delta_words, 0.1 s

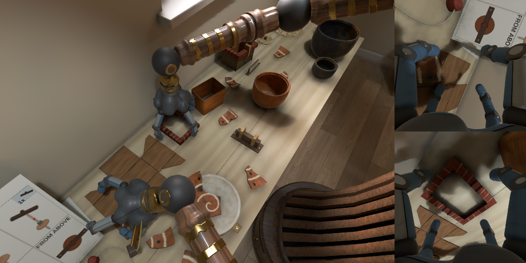R -95 679 504, 1 100 -1, 76 -1 -65, 160, tips 0 -90 179, 90 0 179, 0 89 179, -89 0 179. L -262 655 157, -74 67 4, -51 -53 -68, 120, tips 0 70 179, 70 0 179, 0 -70 179, -70 0 179. Base. Camera 720, -1 83 55, 100 2 0

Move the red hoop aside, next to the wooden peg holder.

R left 1 down 17 away 1 tipaway 0 close 1t500500499i500500500m500500500r500500500 L down 8 tipaway 0 open 1t500500500i500500500m500500500r500500500
